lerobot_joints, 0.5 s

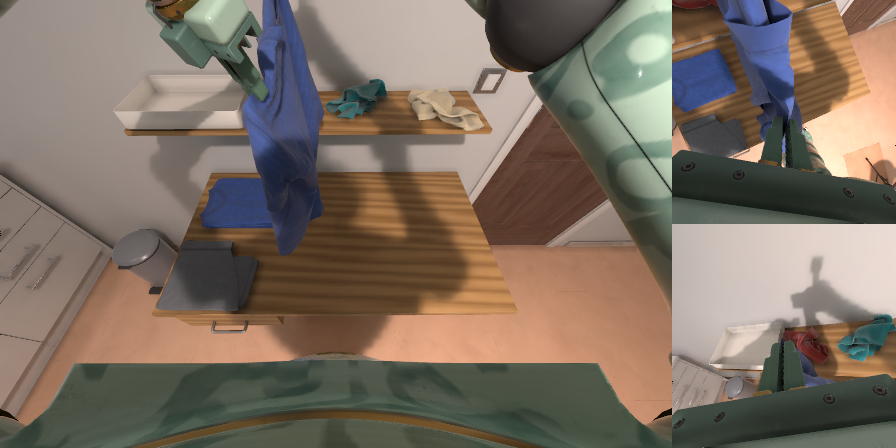R joints 111 -12 -81 37 -133 67 27, 665 108 1561, 82 30 -49, 27 -95 -13, 3. L joints 98 39 -68 108 127 -111 -108, 453 117 1436, 33 -27 -90, -57 -82 4, 6. Torso joints 579. Base. Head 0 54. Camera 88 1 1607, 58 0 -81, 0 -100 0
{"right_j1.pos": 110.7, "right_j2.pos": -11.5, "right_j3.pos": -80.7, "right_j4.pos": 37.4, "right_j5.pos": -133.1, "right_j6.pos": 66.9, "right_j7.pos": 26.7, "right_grip.pos": 3, "left_j1.pos": 98.1, "left_j2.pos": 38.9, "left_j3.pos": -68.3, "left_j4.pos": 107.7, "left_j5.pos": 127.1, "left_j6.pos": -111.2, "left_j7.pos": -107.9, "left_grip.pos": 6, "t1.pos": 579.3, "forward.pos": 0.0, "left.pos": 0.0, "turn_left.pos": 0.0, "pan.pos": 0.0, "tilt.pos": 54.3}

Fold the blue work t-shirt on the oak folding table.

{"right_j1.pos": 110.7, "right_j2.pos": -11.7, "right_j3.pos": -80.7, "right_j4.pos": 37.0, "right_j5.pos": -133.0, "right_j6.pos": 66.7, "right_j7.pos": 26.7, "right_grip.pos": 1, "left_j1.pos": 98.0, "left_j2.pos": 39.0, "left_j3.pos": -68.4, "left_j4.pos": 107.9, "left_j5.pos": 127.2, "left_j6.pos": -111.3, "left_j7.pos": -108.0, "left_grip.pos": 6, "t1.pos": 579.3, "forward.pos": 0.0, "left.pos": 0.1, "turn_left.pos": 0.0, "pan.pos": 0.0, "tilt.pos": 54.2}
